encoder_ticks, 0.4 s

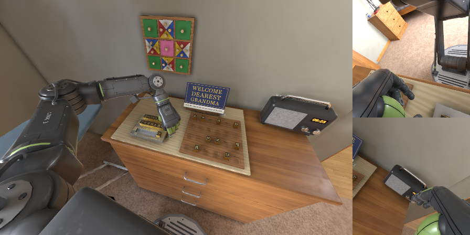R joints 116 67 -75 110 -92 96 -137, 436 -307 352, 0 0 -100, 100 0 0, 96, tips 15 -12 123, 21 106 124, 4 106 125, -13 107 122, -28 104 102. L joints 85 54 -91 94 123 -82 -89, 412 212 79, 2 0 -100, 57 82 1, 16, tips 15 -25 124, 15 -69 126, 6 -43 74, -10 -40 66, -22 -40 59. Torso joints 408. Base. Head 24 45. Camera 97 32 534, 65 28 -71, 40 -92 0
3371,2811,1189,3302,999,3138,484,96,15,-12,123,21,106,124,4,106,125,-13,107,122,-28,104,102,3018,2658,1008,3116,3448,1115,1035,16,15,-25,124,15,-69,126,6,-43,74,-10,-40,66,-22,-40,59,408,0,0,2048,2315,2559

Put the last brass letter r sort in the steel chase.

3371,2811,1189,3301,998,3138,484,96,15,-12,123,21,106,124,4,106,125,-13,107,122,-28,104,102,3016,2726,998,3267,3349,1367,1432,17,15,-25,124,15,-70,126,6,-43,74,-10,-40,66,-21,-39,60,408,0,0,2048,2315,2559
